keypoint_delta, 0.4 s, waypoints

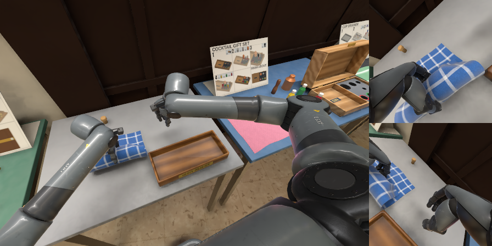R -85 495 463, 5 99 -13, -56 14 81, 31, tips 17 23 124, 26 70 124, 6 70 124, -15 70 121. L -298 596 357, 12 94 -33, 31 -35 -88, 52, tips 17 -9 124, 26 -78 125, 6 -77 125, -15 -77 121. Base. Camera 646, 0 74 67, 100 0 0

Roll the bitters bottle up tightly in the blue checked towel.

R500500500503499496498500503t500499500i500501500m500500500r500500500 L488517537512456463527476422t501479497i499515497m500509498r500503499 B500500500
